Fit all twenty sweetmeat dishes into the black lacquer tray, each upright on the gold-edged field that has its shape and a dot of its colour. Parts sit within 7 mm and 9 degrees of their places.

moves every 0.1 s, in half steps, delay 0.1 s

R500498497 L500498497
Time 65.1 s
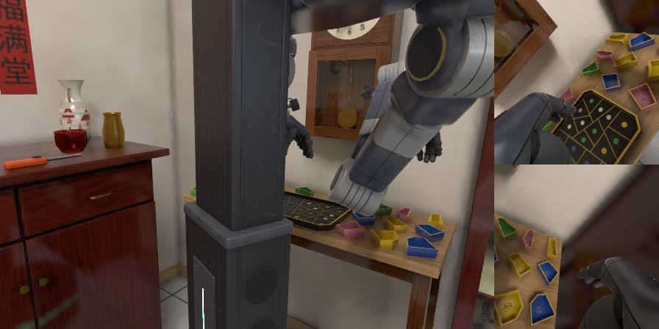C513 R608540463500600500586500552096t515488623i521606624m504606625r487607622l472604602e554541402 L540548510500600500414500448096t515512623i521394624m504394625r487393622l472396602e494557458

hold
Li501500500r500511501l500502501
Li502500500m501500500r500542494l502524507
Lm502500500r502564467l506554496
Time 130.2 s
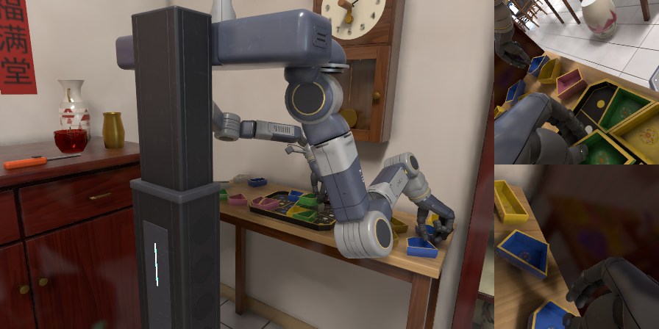C513 R632597467500600500600500497013t515533625i524560625m506561625r490541566l478539559e560568406 L566592532496600506451493587000t515461624i524447625m506446625r490457556l478458551e482530550

R499514498 L499520498
R499516498 L497524500
R497516500 L496526501
R497514500 L494524500
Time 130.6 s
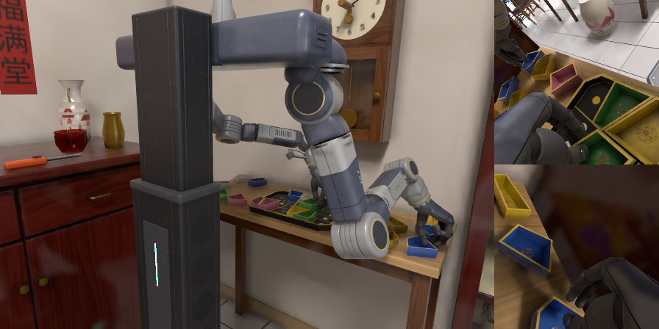C513 R632601467500600500600500497013t515533625i524560625m506561625r490541566l478539559e558569407 L566597532495600506451492587000t515461624i524447625m506446625r490457556l478458551e483532548

R499510498t500504500i500496500m500496500 L496522498t501490497i499504499m500504498
Rt500505500m500495500 L497512500t500497499i500501499m500501499
Rt500505500i500495500m500495500 Lt500501500i500499500m500499500
Rt500505500i500495500m500495500 Lt500502500i500498500m500498500
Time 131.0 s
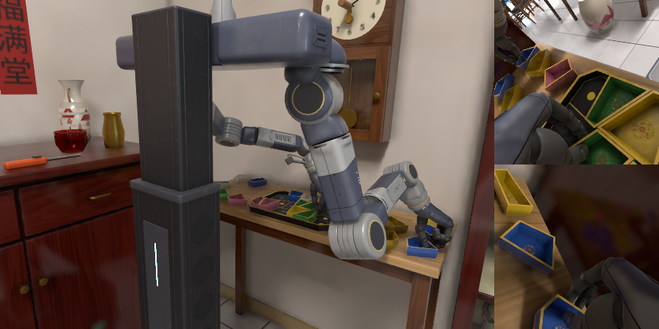C513 R632603467500600500600500497006t515536625i524557625m506557625r490541566l478539559e557569407 L565601532495600506451492587001t515462624i524446625m507446625r490457556l478458551e483534547

Rt500505500i500495500m500495500 Lt500503500i500497500m500497500
Rt499503500i500495500m500495500 Lt500504500i500496500m500496500
Rt500506498i499498499m500498499r500500499 Lt500503500i500496500m500495500r500500501l500500501
Rt501511496i498496498m500497497r500500497l501500498 Lr500500503l501502503
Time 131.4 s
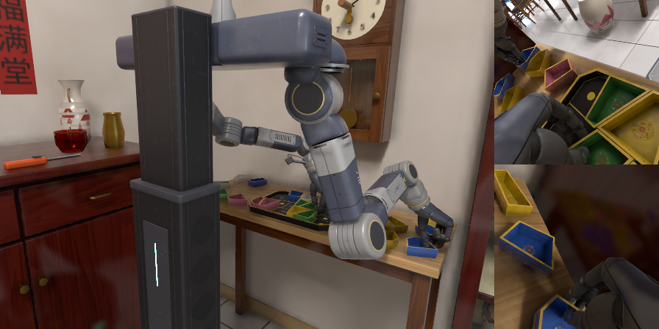C513 R632603467500600500600500497001t515538625i524554626m506554626r490541566l478539559e557569407 L565601532495600506451492587008t515465624i524442625m507442625r490457556l478458551e483534547

Rt501516494i498495497m499495496 Li500498500r500501503l500501503
Rt501514494r500500497l501501497 Lt500501500r500502507l501502505
R497496500t501515495i499492497m499492497r500500497 Lr500501504
R497486500l501500498 L497490500r500500504l500500503
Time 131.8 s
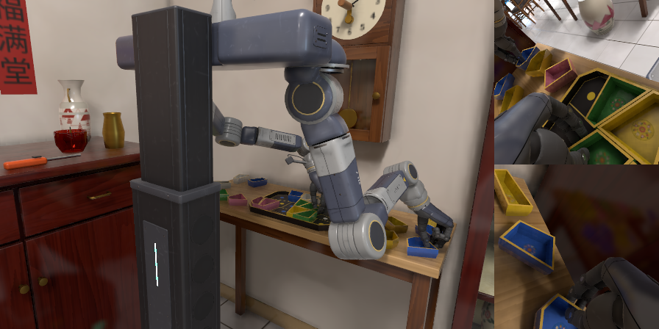C513 R632603467500600500600500497000t515540624i524554625m506554625r490541563l479540557e557569407 L565601532495600506451492587012t515466624i524440625m507439625r490459561l478460556e483534547

R497472500i498492497r500500497l500500498 L497478500r500500502l500500502
R499458498 L499470498l500500502
R496450501500498500500t502516494r500501497l500500498e532486494 L494468500500498500500r500500502e494482511
R492456512498496501500 L475472493503490497500r500500502
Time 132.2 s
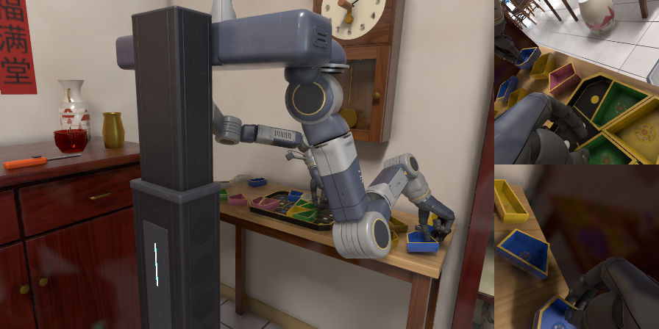C513 R632596467500600500600500497000t515539625i523553625m506553625r490540560l479540554e559569407 L566597532495600506451492587012t515467624i524440625m507439625r490459564l478460559e483533548

R487464527500492503500r500501497l500501498 L450480485503482495500
R480474547500488503500 L422486483505472490500r500501501
R473482560500484503500 L402490485506464489500e364520517
R466490577500482503500r500501499l500501499 L390494489507460486500e352518504
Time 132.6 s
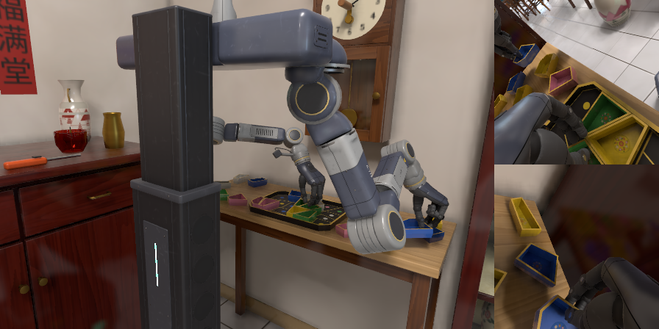C513 R629589475498600500600502505000t515539625i523553625m506553625r490541557l478541552e566566408 L553593530499600510437492577012t515467624i524440625m507439625r490460566l478460559e467534553

R463496588501480504500 L387496498509458486500
R464498592501480504500 L390496508511456488500
R464498592500480503500e543476550 L397496518512456490500
R464498592500480503500e540472555 L404498530513456491500
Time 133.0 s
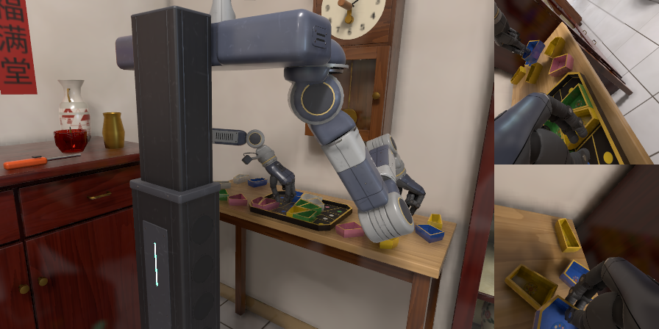C513 R621589494495600499598505520000t515539625i523553625m506553625r490542556l478542551e575562416 L529592531505598518415495552012t515467624i524440625m507439625r490460566l478460559e433538550

R462498591501480504500e534474561 L412500539513454491500
R466500583501482504500 L421500550513454494500
R471502570500482503500 L429500559515456495500
R481508551500486503500 L436500569516456497500
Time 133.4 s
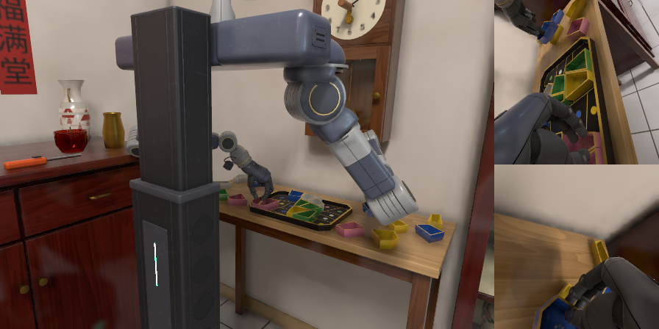C513 R614589514493600497594508534000t515539625i523553625m506553625r490542556l478542551e582557429 L511592541503596529402498519012t515467624i524440625m507439625r490460566l478460559e408541533

R488512532500492503500 L445500577517456498500
R493510514500496500500 L460502582517456498500
L473506582516458500500
L486514563513468502500
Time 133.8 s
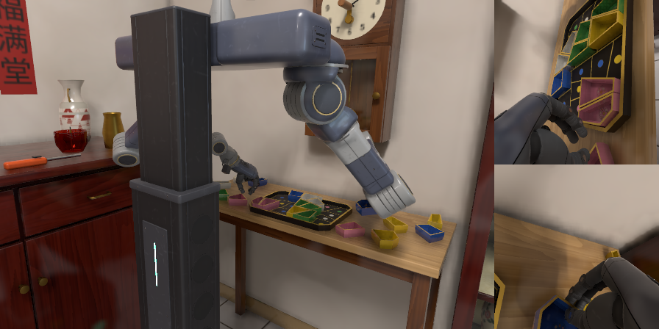C513 R611591520492600496592509539000t515539625i523553625m506553625r490542556l478542551e583555434 L500592559494591540401500485012t515467624i524440625m507439625r490460566l478460559e401546519

L494520542510480502500
L498514523506490500500
L500504506
hold
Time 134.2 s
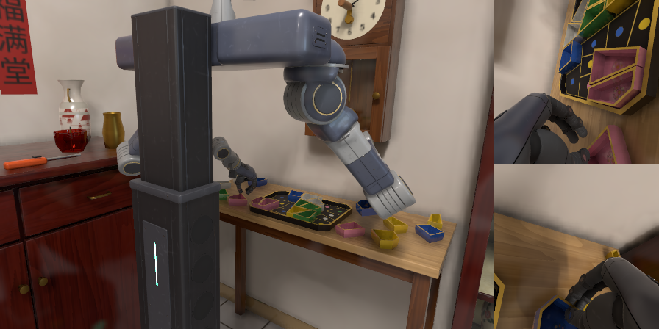C513 R611591520492600497592509539000t515539625i523553625m506553625r490542556l478542551e583555434 L498596567487589544404500472012t515467624i524440625m507439625r490460566l478460559e405552515

hold
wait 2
R500498497 L502498496
hold
hold
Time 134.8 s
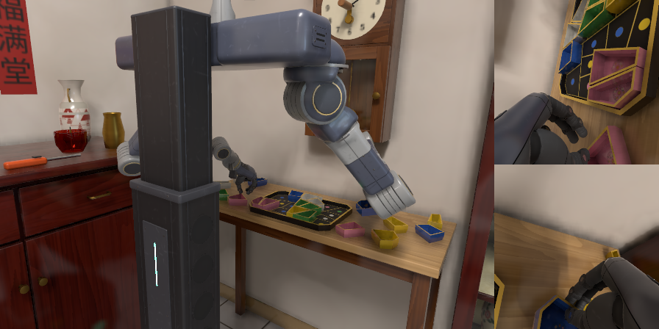C513 R611591520492600496592509539000t515539625i523553625m506553625r490542556l478542551e583555434 L499595567487589544404500472012t515467624i524440625m507439625r490460566l478460559e405553515

hold
R500510500497498505500 L500506500498500501500
R501522502495498510500 L498512501
R501524502i499494498m500493496r499501499 L497518500
R500520500498500501500 L499522498
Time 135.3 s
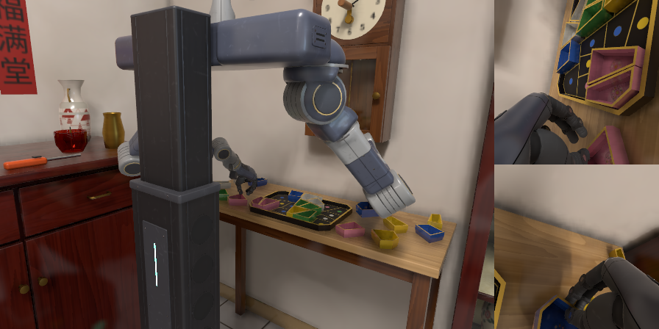C513 R611594520489599494591513539000t515539625i523553625m506553625r490542556l478542551e583555435 L499597567487589543404499472012t515467624i524440625m507439625r490460566l478460559e406553515

R499522498 L499522498
R499526498 L499522498
R499526498 L499518498
R500524497t500512496i499495498m499495498e499500496 L499512498t500496500i500503500m500504500
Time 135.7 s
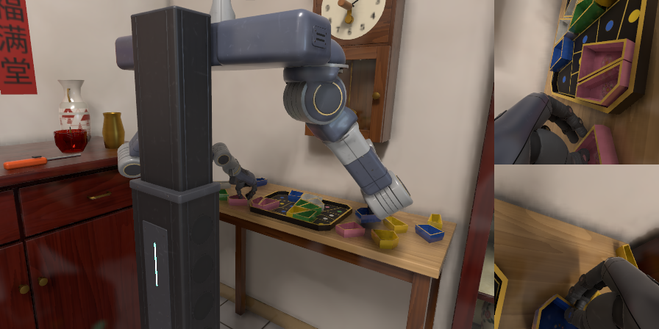C513 R611599520488599494591514539000t516540625i524554626m507553625r490543556l478542551e582556435 L498602567487589543404499472012t515467624i524440625m507439625r490460566l478460559e406554514

R499512498t500504499i500498499m500498499 Li500504500m500505500
Rt500499500i500501500m500501500 Lt500495500i500504500m500505500
Rt500498500i500503500m500502500 Lt500496500i500505500m500505500
Rt500497500i500504500m500503500 Lt500496500i500504500m500505500
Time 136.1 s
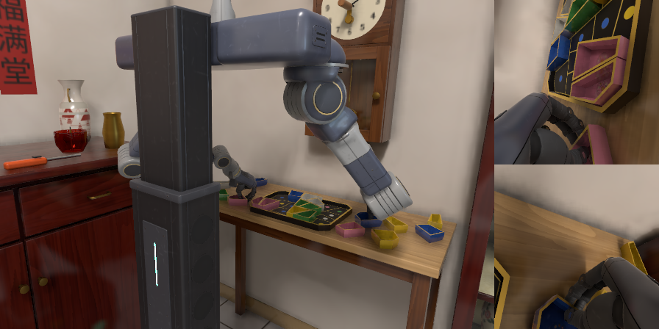C513 R611603520488599494591514539001t515538625i524554625m507554625r490543556l478542551e582556435 L498604567487589543404499472005t515463624i524443625m507444625r490460566l478460559e406554513

Rt500496500i500505500m500504500 Lt500499500i500505500m500503500
Rt500496500m500505500r500498504l501498503 Lt501497499i500501500m499502499
Rr500499504l500499503 Lt501491497i499502499m499504498r500500498l501500499
Rt500499499r500498507l500499504 Lt502486495i498504498m499506497r500500497l501500497
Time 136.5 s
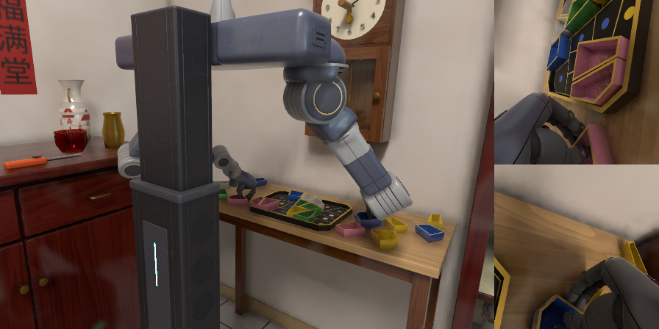C513 R611603520488599494591514539009t515534625i524559625m507558625r490542556l478542552e582556435 L498604567487589543404499472001t515463625i524447626m507446626r490460566l478460559e406554513

Rr500500504 Lt502485494i498506497m500507496
R500498497l501498504 Li499507497r500500497
R500488497r500500502 L500486497t501486495i499507497r500500497l500500498
R499474498r500500502l501499503 L500472497m499507497l500500498
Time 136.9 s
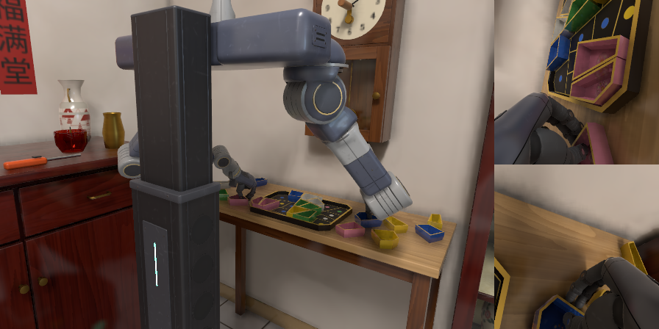C513 R611602520488599494591514539012t515533624i524560626m506560625r490541562l478540556e582556435 L498604567487589543404499472000t515460624i523446625m507447625r491460563l479460556e406554513

R499464498r500500502 L499458498r500500497l500499498
R499460498502498499500r500500502 L500452497
R498468494502488496500 L513454494500508500500r500500497l500499498
R495478491503474495500r500499501 L531464489500518500500e511488538
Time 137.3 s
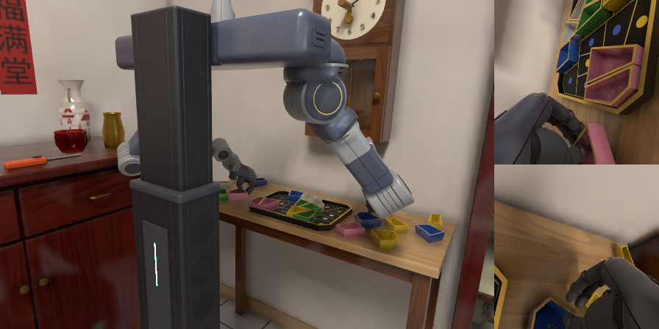C513 R611596520488599494591513540012t515533624i524560626m506560625r490541565l479539559e583555435 L498596567487589543404499472000t515461624i524447625m507447625r491460560l479460554e406552516

R492486488506460492500 L552474487501528502500e522486553
R491490484508448491500 L571482481500538503500r499499499l500499498e535482568
R490496479509440489500 L588490476500542503500e548478577
R489498478512438490500e487510430 L598496473500544500500
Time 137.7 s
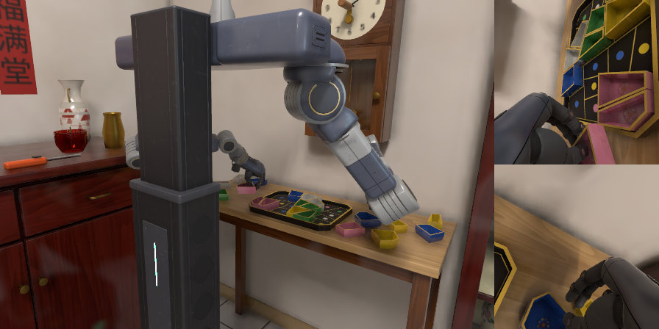C513 R610592518496600496576506565012t515533624i524560626m506560625r490540566l479539559e582557427 L510590565495589545400498493000t515461624i524447625m507447625r490460558l479459552e410549527

R489500475516436491500e488506431 L603500472500546500500r500499499
R489500475516436494500e492498436 L602500475501546502500
R489500475516436494500e501488446 L602498475501546502500
R492500475516436497500e509482455 L602498475500544500500r500498499
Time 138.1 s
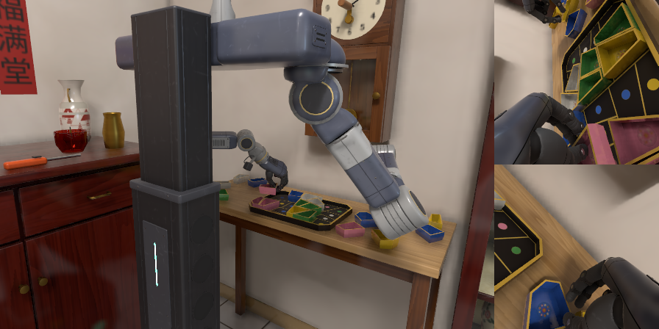C513 R608592514503600506537493593012t515533624i524560626m506560625r490540566l479539559e580558412 L533590559509589544404497527000t515461624i524447625m507447625r490459557l478458551e426542544

R493504477516438500500 L602500475500544500500
R494508481514442501500 L601500476502546499500
R497514487511456501500 L601498476502546499500
R496520493508472501500 L599500477501544502500
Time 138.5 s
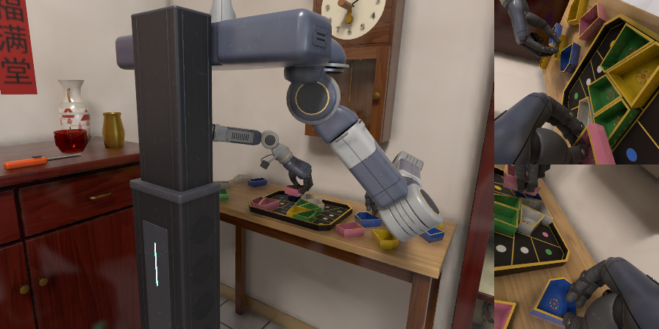C513 R607593510498598519492481598012t515533624i524560626m506560625r490540566l479539559e582555404 L557590553523589539419496558000t515461624i524447625m507447625r490457556l478458551e448534555

R496514495506486500500 L591502480501542502500
L576502481502540499500
L552504484500532497500
L531508489500522497500
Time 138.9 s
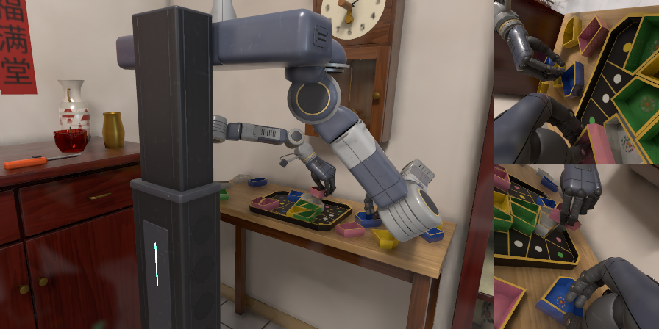C513 R606596509495597523479477595012t515533624i524560626m506560625r490540566l479539559e581555405 L578590549533589530441494581000t515461624i524447625m507447625r490457556l478458551e471532553

L512506495502510499500
L500500500
hold
hold
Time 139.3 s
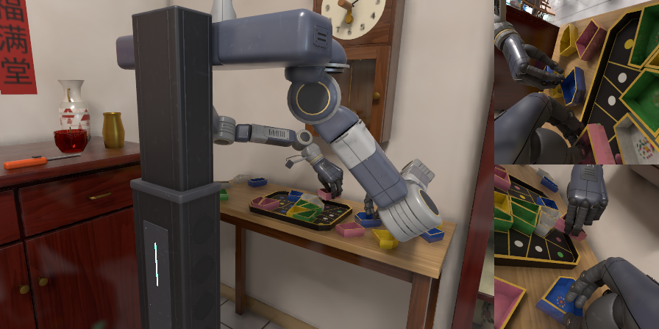C513 R606596509495597523479477595012t515533624i524560626m506560625r490540566l479539559e581555405 L582592547537589527450495586000t515461624i524447625m507447625r490457556l478458551e477533550

hold
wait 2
L496498501t500486495i498506498
hold
hold
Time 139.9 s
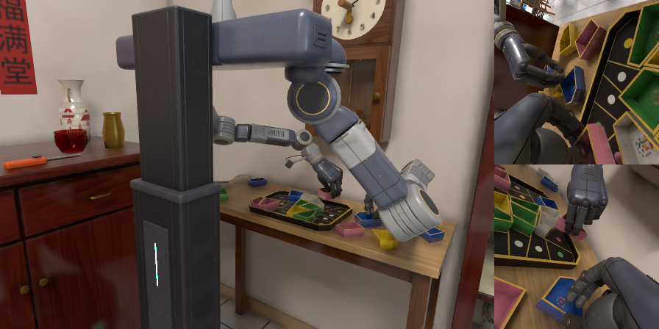C513 R606596509495597522479477595012t515533624i524560626m506560625r490540566l479539559e581555405 L582592548537589527449495586000t515461624i524446625m507447625r490457556l478458551e477533550

hold
R494504500500498500500 L500506497505510503500
R493510501497498500500 L503514495510518505500
R496514501 L503518495508512503500
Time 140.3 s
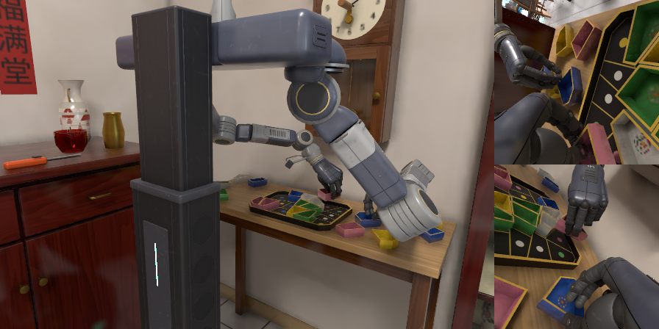C513 R606597509495597522479477595012t515533624i524560626m506560625r490540566l479539559e581555405 L582593547537589527454492588000t515461624i523446625m507447625r490457556l478458551e478533550

R497516500 L500520497e512500495
R496516498 L497524500
R496516498 L494524502
R499514498 L494524502
